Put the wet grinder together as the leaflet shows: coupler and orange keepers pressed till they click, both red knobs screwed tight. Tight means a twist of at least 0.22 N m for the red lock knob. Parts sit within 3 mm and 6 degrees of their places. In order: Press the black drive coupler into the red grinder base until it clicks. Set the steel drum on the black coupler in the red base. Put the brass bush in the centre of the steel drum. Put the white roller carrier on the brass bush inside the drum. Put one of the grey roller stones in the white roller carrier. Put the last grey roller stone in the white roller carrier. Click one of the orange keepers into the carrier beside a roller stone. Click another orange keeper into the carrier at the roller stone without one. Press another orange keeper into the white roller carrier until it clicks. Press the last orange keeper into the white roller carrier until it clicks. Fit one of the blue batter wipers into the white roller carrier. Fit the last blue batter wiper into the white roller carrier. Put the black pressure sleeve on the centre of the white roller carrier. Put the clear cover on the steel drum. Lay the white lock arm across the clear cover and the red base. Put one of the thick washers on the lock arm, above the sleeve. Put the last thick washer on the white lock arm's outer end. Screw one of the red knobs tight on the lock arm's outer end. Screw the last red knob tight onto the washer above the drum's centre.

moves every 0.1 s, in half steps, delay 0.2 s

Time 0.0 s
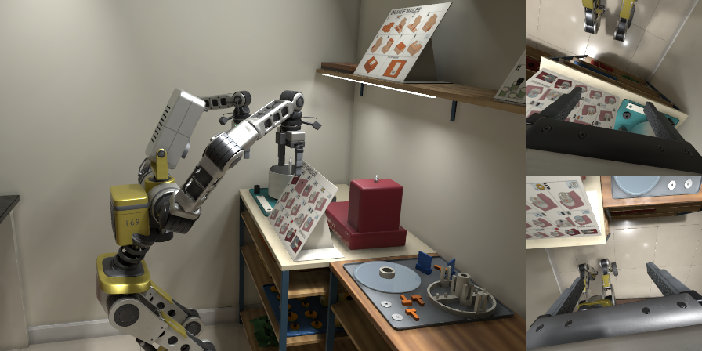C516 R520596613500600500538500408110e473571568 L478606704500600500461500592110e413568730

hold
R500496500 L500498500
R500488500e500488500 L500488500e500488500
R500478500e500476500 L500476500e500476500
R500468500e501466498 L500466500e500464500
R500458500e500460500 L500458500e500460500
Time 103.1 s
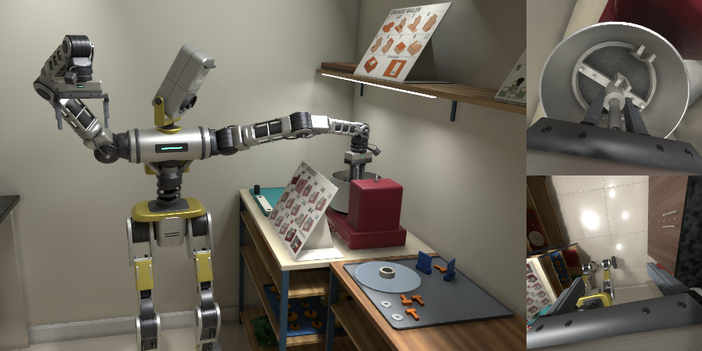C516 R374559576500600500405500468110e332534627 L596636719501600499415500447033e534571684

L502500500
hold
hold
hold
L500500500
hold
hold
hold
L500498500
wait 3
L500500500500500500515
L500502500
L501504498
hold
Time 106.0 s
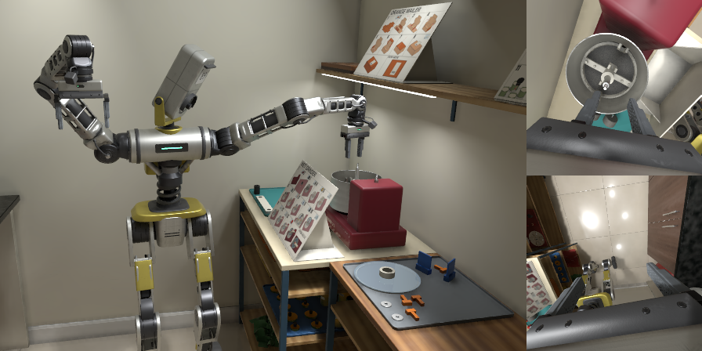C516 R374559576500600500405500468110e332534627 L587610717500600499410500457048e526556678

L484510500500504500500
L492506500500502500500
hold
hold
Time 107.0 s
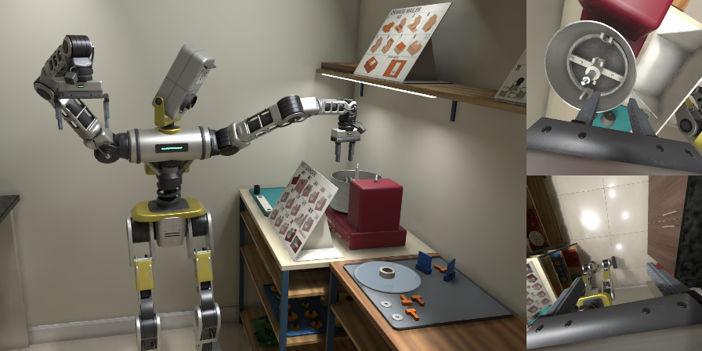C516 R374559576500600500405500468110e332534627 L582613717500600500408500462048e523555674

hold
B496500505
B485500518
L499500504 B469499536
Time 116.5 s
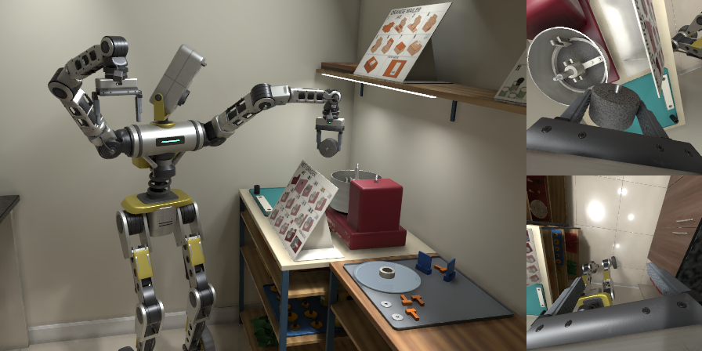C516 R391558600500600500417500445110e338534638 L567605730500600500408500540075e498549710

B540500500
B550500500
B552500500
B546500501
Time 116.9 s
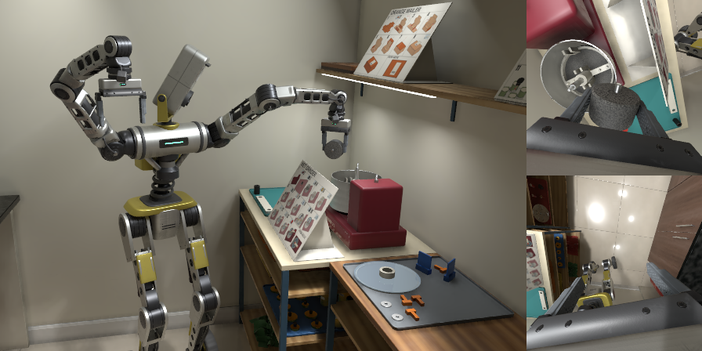C516 R399559588500600500417500445110e346534625 L576605718500600500408500540075e506549698

B533500501
B515500500
hold
hold
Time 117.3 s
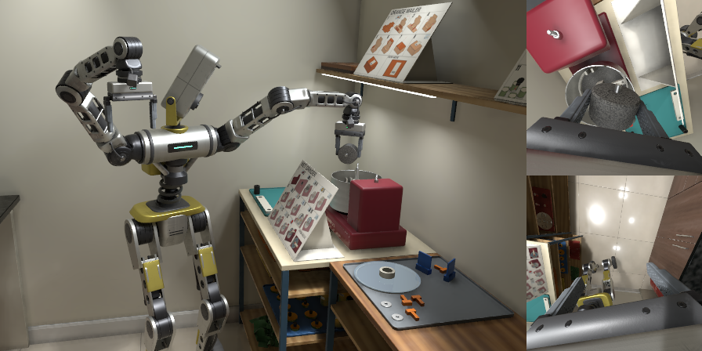C516 R408559574500600501417500444110e354534613 L584605705500600501408500540075e514549685

hold
hold
hold
hold
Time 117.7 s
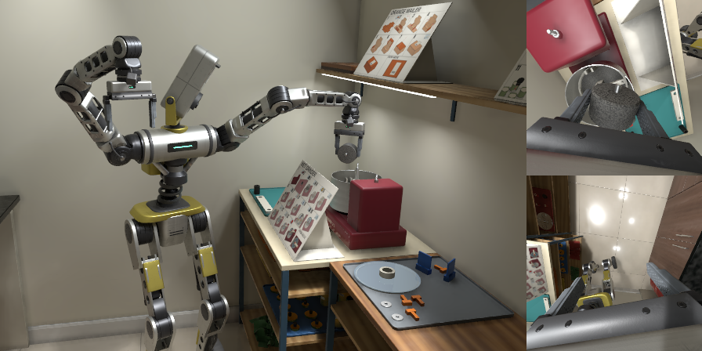C516 R407559576500600500417500445110e354534614 L583605706500600500408500540075e514549686

L510504498500488500500
L524516497500474500500
L538532495500460500500
L544538493500450500500
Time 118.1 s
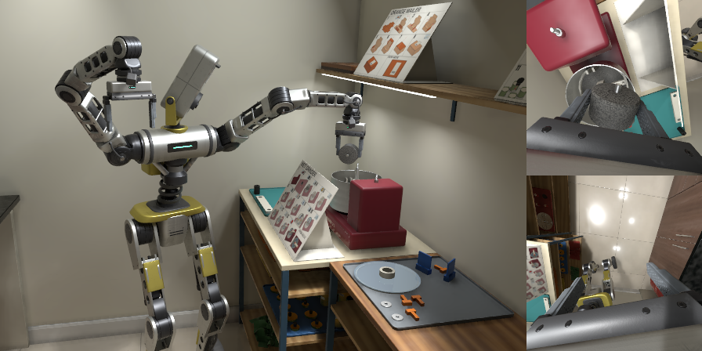C516 R407559576500600500417500445110e354534614 L586607706500600500405500532075e516551686

L546540493500448500500
L542540493500452498500
L534532495500460498500
L524522497498472498500
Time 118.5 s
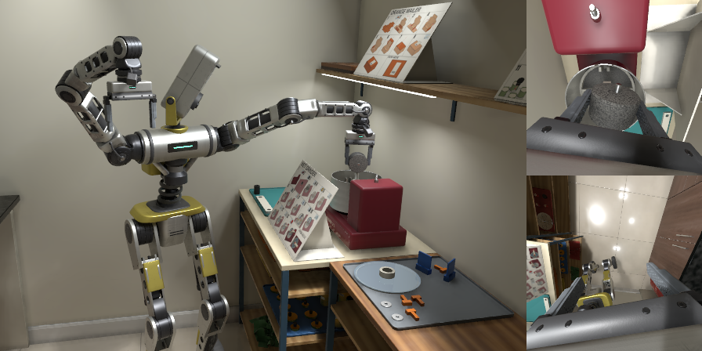C516 R407559576500600500417500445110e354534613 L595616705500600500400500496075e525562690

L514512498498482500500
L508506498500488500500
L504500498
hold
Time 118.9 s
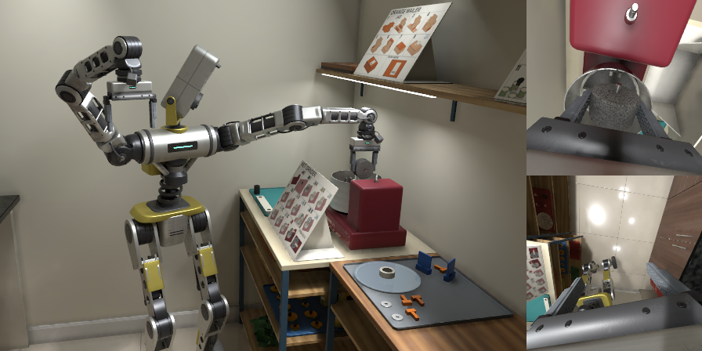C516 R407559576500600500417500445110e354534613 L599620704500600500402500480075e528567693

hold
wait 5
L498494502
hold
hold
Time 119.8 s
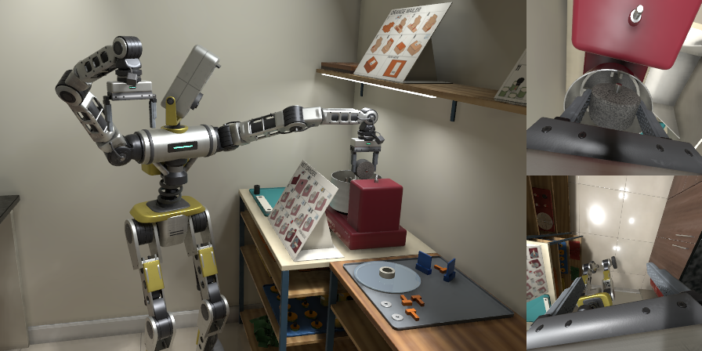C516 R407559576500600500417500445110e354534613 L599620704500600500402500480075e528567693

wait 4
L500518500
L500542500
L500562500
L500566500
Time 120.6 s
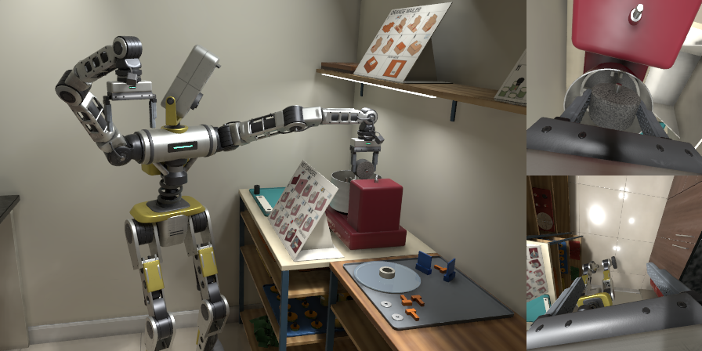C516 R407559576500600500417500445110e354534613 L599623704500600500402500479075e528568692

L498554502
L498538500
L498526500
L500522500
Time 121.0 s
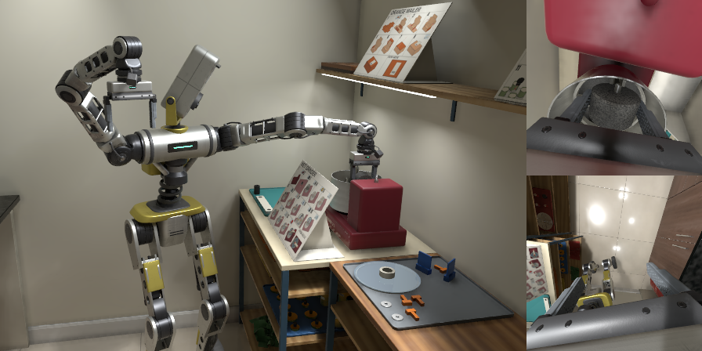C516 R407559576500600500417500445110e354534613 L599636704500600500402500479075e529574690

L500528502
L500536500
L500538500
L500534500
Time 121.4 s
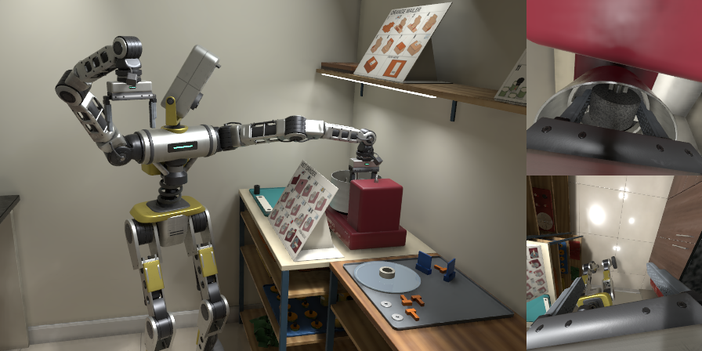C516 R407559576500600500417500445110e354534613 L600643704500600500402500480075e530577690

L498524500
L498514498
hold
L500504500
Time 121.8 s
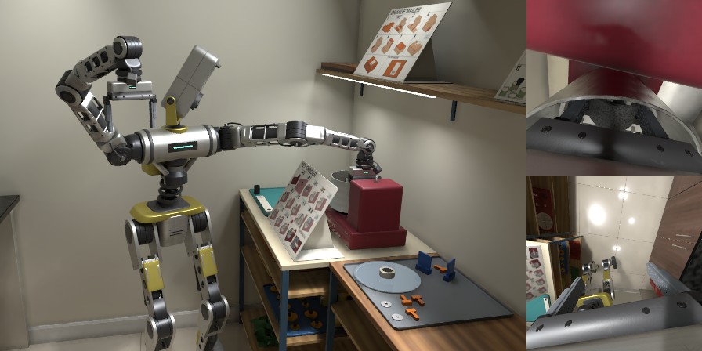C516 R407558576500600500417500445110e354534613 L600650704500600500402500480075e530580689

hold
hold
L500498500
hold
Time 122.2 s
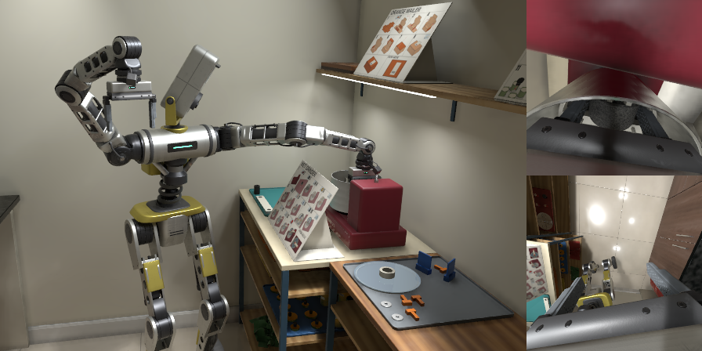C516 R407559576500600500417500445110e354534613 L600650704500600500402500480075e531580690

hold
hold
L500496500
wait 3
L500500500500500500513
L498504500
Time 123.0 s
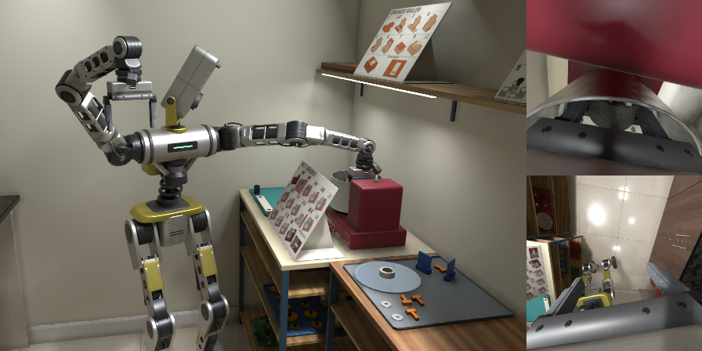C516 R407559576500600500417500445110e354534613 L600650704500600500402500480075e530580690

L498508500
hold
hold
hold
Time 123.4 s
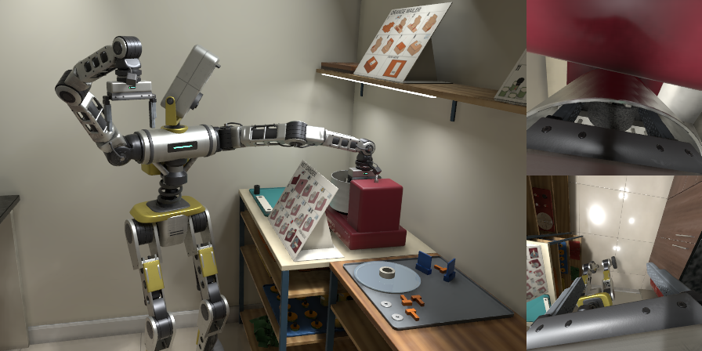C516 R407559576500600500417500445110e354534613 L599651704500600500402500480088e531581690

L500480502
L500460502
L498436500
L498420500
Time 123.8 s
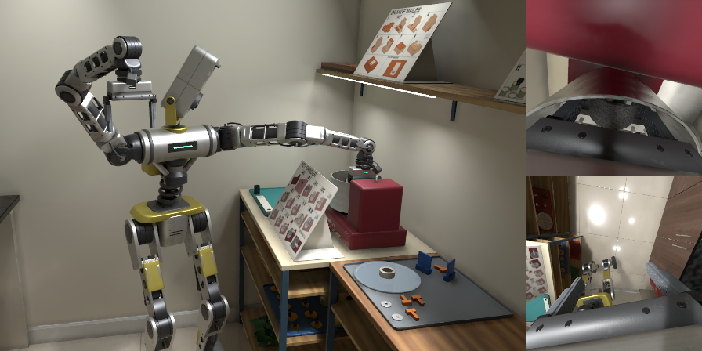C516 R407559576500600500417500445110e354534613 L600647705500600500402500480088e530579690

L498406512
L499402528
L498422560500502500500
L496448584
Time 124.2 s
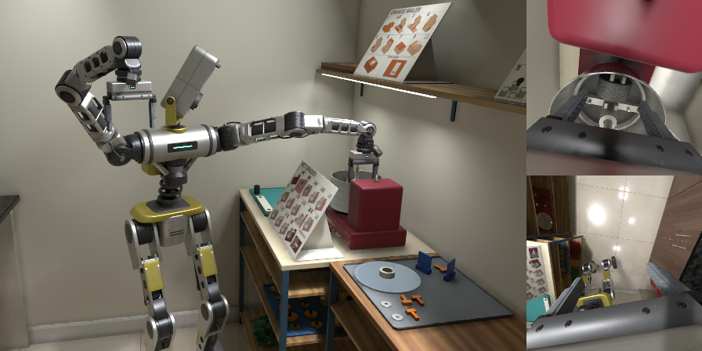C516 R407559576500600500417500445110e354534613 L599628707500600500402500480088e529569692

L495470588
L498480572
L498488554
L499492540502502498500
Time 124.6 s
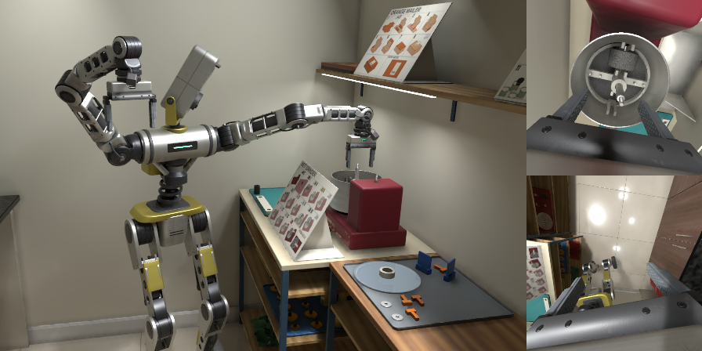C516 R407559576500600500417500445110e354534613 L598619724500600500402500480088e530565701

L499496526
L500496516
hold
L500500502
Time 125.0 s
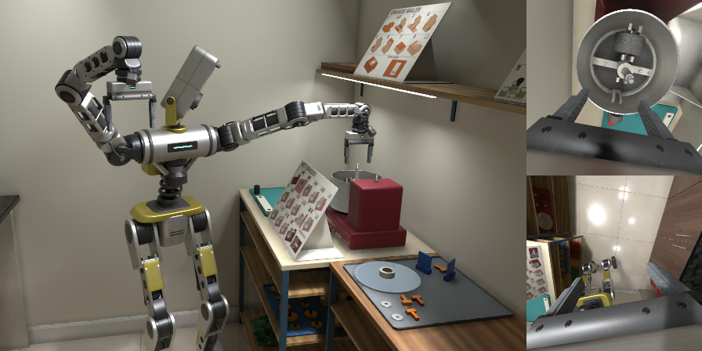C516 R407559576500600500417500445110e354534613 L598618730501600500402501481088e530564704

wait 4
L502502500
hold
hold
hold
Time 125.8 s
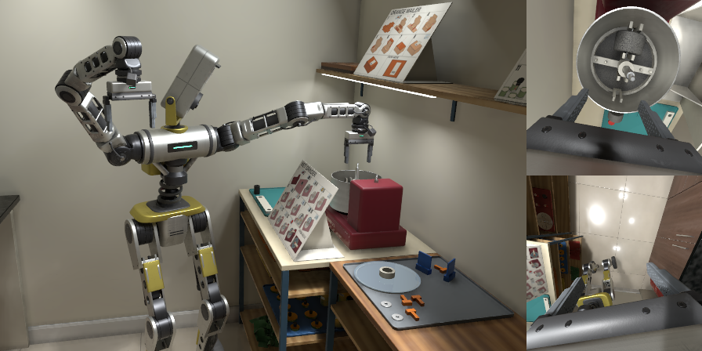C516 R407559576500600500417500445110e354534613 L598618731501600500402501481088e531564705

B499500501
B491500505
L500500500 B476500513
B461499522
L496498508498500500500 B450499529
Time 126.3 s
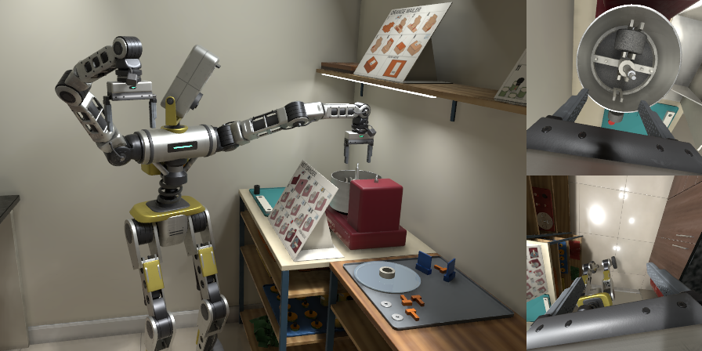C516 R408559577500600501417500444110e353534616 L597618734501600501402501480088e528564710

R500498504 L498498506 B447499530
B452499527
B464499521
B480499512
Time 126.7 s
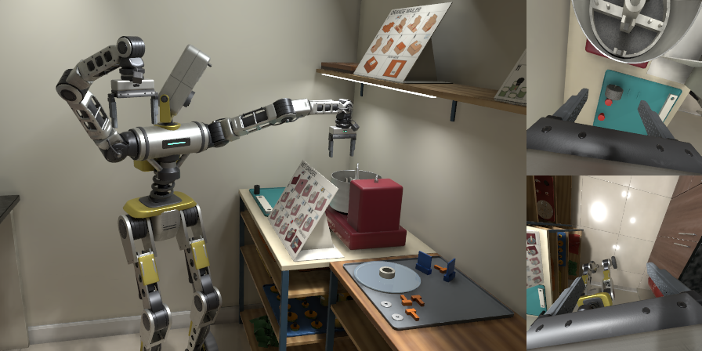C516 R405558595500600500422500437110e348534629 L581618767501600500404501472088e514564738

R501502494 L503500492
hold
hold
hold
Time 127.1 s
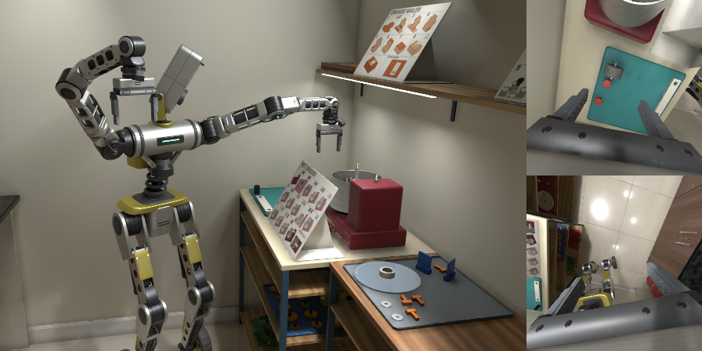C516 R404558601500600500424500435110e346534632 L574618778501600500405501469088e510564744

hold
hold
hold
L500518500500502500504
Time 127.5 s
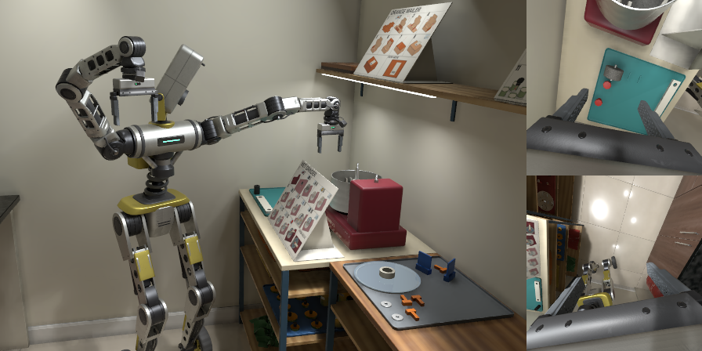C516 R404558600500600500424500435110e346534631 L575618777501600500405501469088e511564744

L500540500
L502562500500504500500
L504578501500506500500
L504592503500506500500
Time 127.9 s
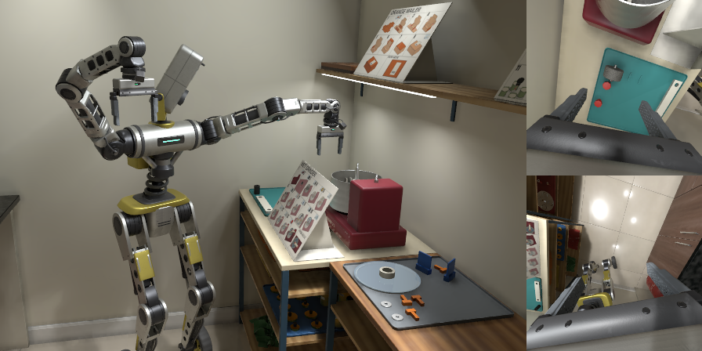C516 R404558600500600500424500435110e346534632 L575624777501600500404501471092e511567742

L504598503500506500500
L502588500
L502572500500504500500
L502552500500504500500
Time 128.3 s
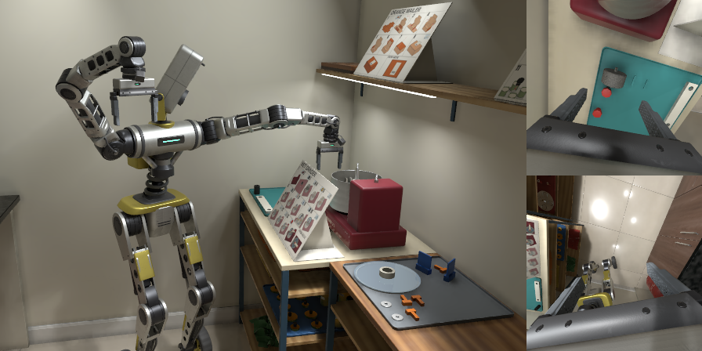C516 R404558600500600500424500435110e346534632 L576643778500600500403500475092e514576742

L502538500
L502524500500502500500
L500516500
hold
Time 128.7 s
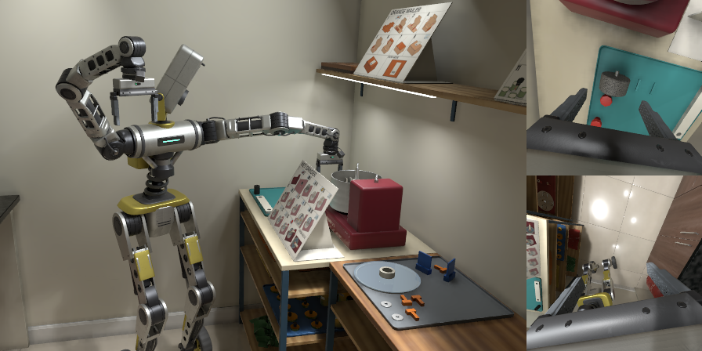C516 R404558600500600500424500435110e346534632 L576654778500600500403500477092e515582743

hold
hold
L500500500
hold
hold
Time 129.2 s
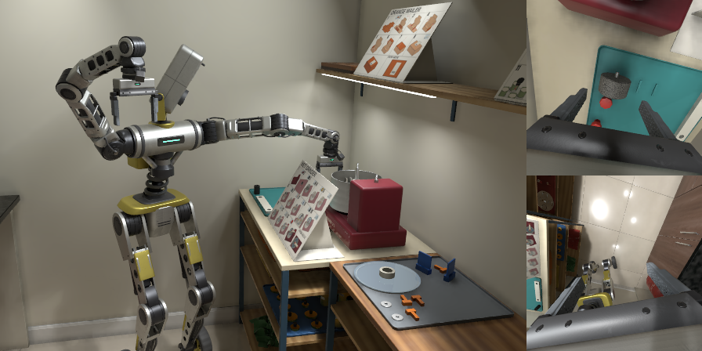C516 R404558600500600500424500435110e346534632 L576655778500600500403500477092e515582743

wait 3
L500520500
L500540500
L500550500500502500500
L500550498
L500550498
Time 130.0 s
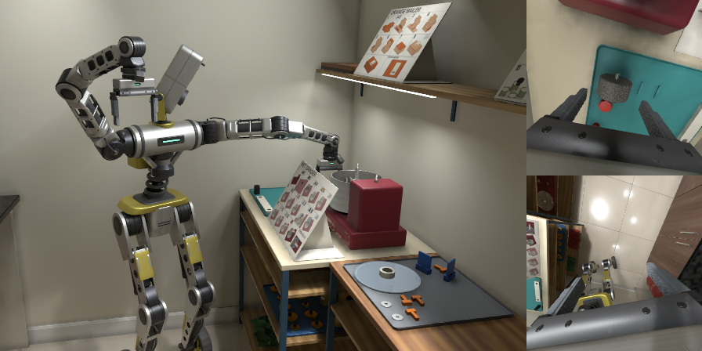C516 R404558600500600500424500435110e346534632 L576662778500600500402500478092e516586744

L500548500
L500544500
L500536500
L500526500
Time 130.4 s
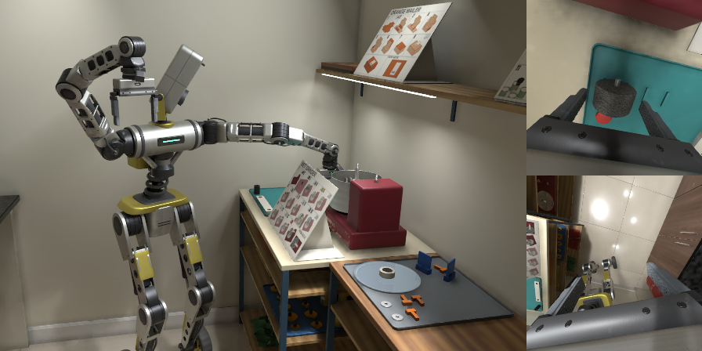C516 R404558600500600500424500435110e346534632 L576672777500600500402500478092e516593745

L500518500
hold
hold
hold
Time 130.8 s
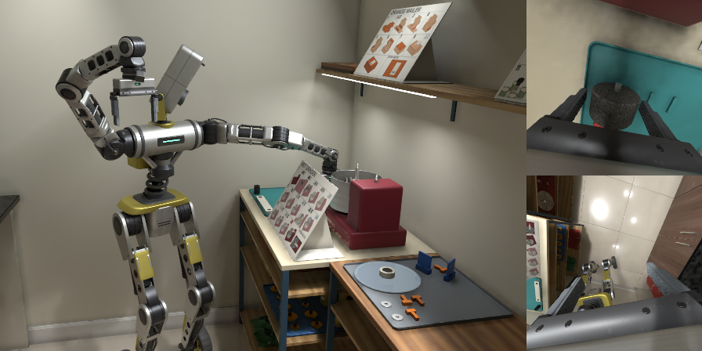C516 R404558600500600500424500435110e346534632 L576676777500600500402500478092e516596746

L500500500500500500460
L500500500500500500460
L500500500500500500460
L500500500500500500490
L500500500500500500490
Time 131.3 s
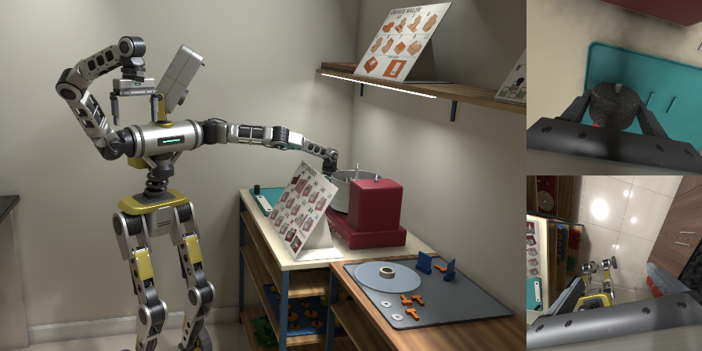C516 R404558600500600500424500435110e346534632 L576676777500600500402500478075e516596746

L500500500500500500490
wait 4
L498480500
L496460501
L488434500500498500500
L478414501
L467398503500496500500
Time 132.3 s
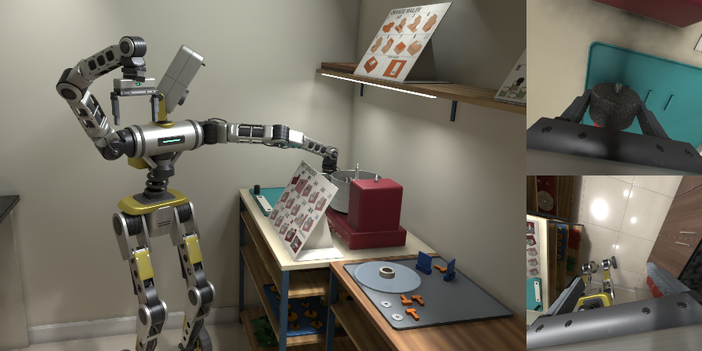C516 R404558601500600500424500435110e346534632 L575671778500600500402500478075e516590744

L459390504500494500500
L455386505500494500500
L455386503500496502500
L455386503500496502500
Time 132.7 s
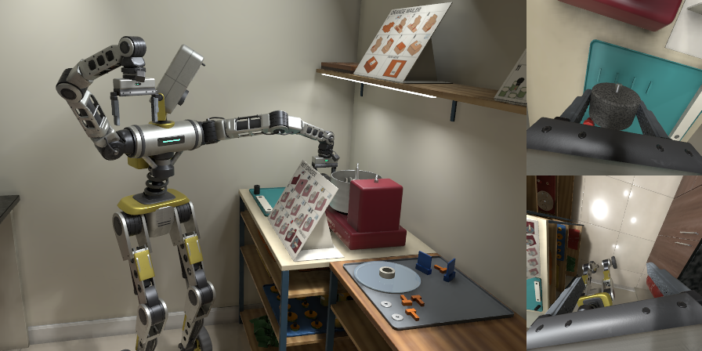C516 R404558601500600500424500435110e346534632 L568650778501600500403500474075e512571736

L455388503500496500500
L455390505500496500500
L457394504500496502500
L463410502502496502500
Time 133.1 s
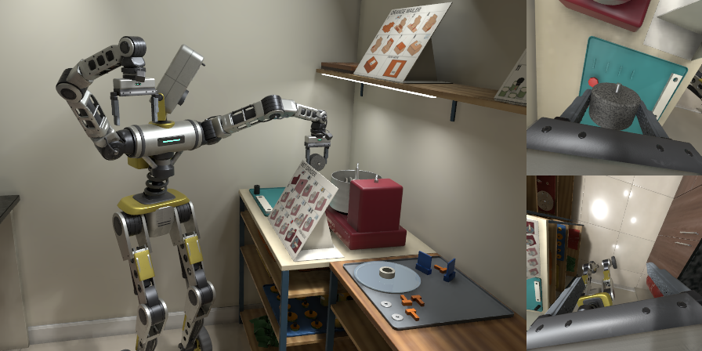C516 R404558601500600500424500435110e346534632 L558627779501600499404500471075e505557731

L471426502502496500500
L477444503
L484458502500498500500
L490472500
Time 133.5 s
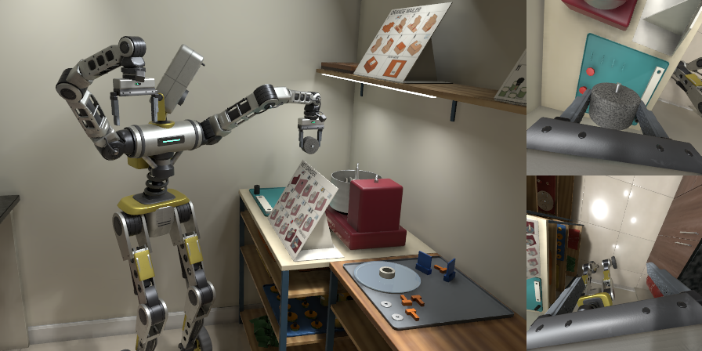C516 R404558600500600500424500435110e346534632 L551610780500600500405500469075e499549730

L494482499
L496490499
hold
hold
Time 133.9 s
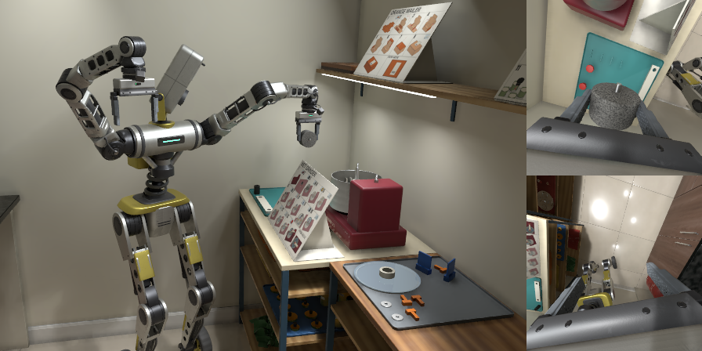C516 R404558601500600500424500435110e346534632 L549605780500600500405500468075e498548729

L500496500
B501500499
B508500494
B521500483
B535499470
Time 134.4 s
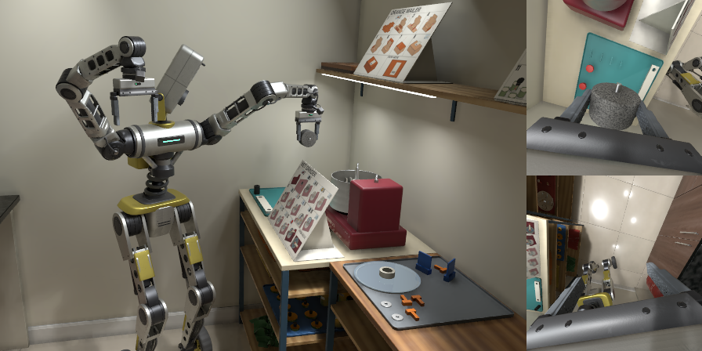C516 R403558600500600500424500435110e346534631 L550605779500600499405500469075e499547728

R501504492 L503496490 B547498460
L503496492 B556498453
B561497449
B561497448
